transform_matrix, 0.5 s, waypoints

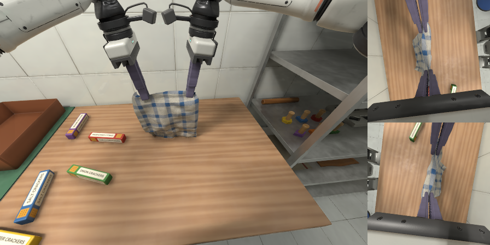R 549 -71 262, 3 14 -99, 100 0 3, 4. L 549 77 262, 2 -16 -99, -100 -1 -2, 4. Base. Head -6 43. Camera 152 -9 499, 73 -8 -68, -11 -99 0
right matrix: 0.000 1.000 0.027 0.549 0.990 -0.004 0.139 -0.071 0.139 0.027 -0.990 0.262; gripper: 0.004
left matrix: 0.008 -1.000 0.017 0.549 -0.988 -0.010 -0.155 0.077 0.155 -0.016 -0.988 0.262; gripper: 0.004
base: 0.000 0.000 0.000
head: -0.106 0.750

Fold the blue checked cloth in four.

right matrix: -0.002 1.000 0.005 0.469 0.990 0.001 0.139 -0.072 0.139 0.005 -0.990 0.182; gripper: 0.005
left matrix: 0.010 -1.000 0.002 0.469 -0.990 -0.011 -0.142 0.076 0.142 -0.001 -0.990 0.182; gripper: 0.005
